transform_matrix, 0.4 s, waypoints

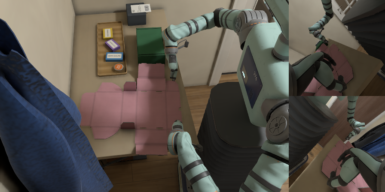R 318 -238 903, 1 14 -99, 1 99 14, 22, tips 14 16 90, 14 63 91, 5 36 63. L 324 76 903, 0 -14 -99, 2 99 -14, 22, tips 14 -15 91, 14 -63 91, 5 -37 62. Base. Camera 457 596 1881, 0 -59 -80, -100 1 -1
right matrix: -1.000 0.009 0.005 0.318 0.010 0.990 0.142 -0.238 -0.004 0.142 -0.990 0.903; gripper: 0.022; thumb: 0.014 0.016 0.090; index: 0.014 0.063 0.091; middle: 0.005 0.036 0.063
left matrix: -1.000 0.016 -0.001 0.324 0.016 0.991 -0.135 0.076 -0.001 -0.135 -0.991 0.903; gripper: 0.022; thumb: 0.014 -0.015 0.091; index: 0.014 -0.063 0.091; middle: 0.005 -0.037 0.062
base: 0.000 0.000 0.000

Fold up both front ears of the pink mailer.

right matrix: -1.000 0.010 0.004 0.315 0.011 0.989 0.150 -0.235 -0.002 0.150 -0.989 0.870; gripper: 0.023; thumb: 0.014 0.016 0.091; index: 0.013 0.063 0.091
left matrix: -1.000 0.013 0.000 0.323 0.013 0.990 -0.140 0.078 -0.001 -0.140 -0.990 0.870; thumb: 0.013 -0.015 0.091; index: 0.013 -0.063 0.091
